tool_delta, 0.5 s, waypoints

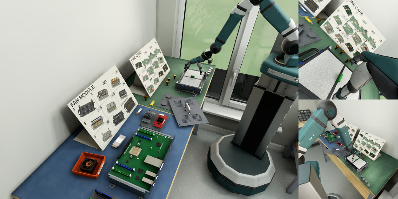R 327 738 1271, -1 100 4, -91 -2 40, 96, tips 15 -12 123, 21 105 124, 4 106 125. Base. Camera 832, 0 62 79, 100 0 0

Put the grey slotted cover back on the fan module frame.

R594485490500500479460t500527502i500478501m500477500 B500500500
